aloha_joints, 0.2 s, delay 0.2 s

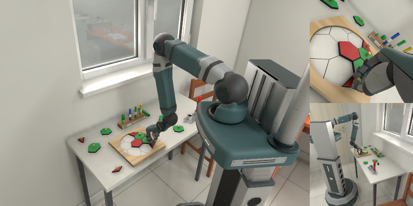R joints 54 71 127 -52 -1, 288 -286 38, -4 3 -100, 60 -79 -5, 5, tips 15 36 125, 24 57 126, 6 56 125. Torso joints 791. Base. Camera 418 620 859, -13 -84 -52, -99 12 4
[0.936, 1.233, 2.213, -0.901, -0.020, 0.06, 0.015, 0.036, 0.125, 0.024, 0.057, 0.126, 0.006, 0.056, 0.125, 0.791, 0.000, 0.000, 0.000]

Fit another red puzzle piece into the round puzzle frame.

[0.937, 1.220, 2.222, -0.897, -0.024, 0.29, 0.015, 0.025, 0.125, 0.024, 0.069, 0.126, 0.007, 0.068, 0.126, 0.791, 0.000, 0.000, 0.000]
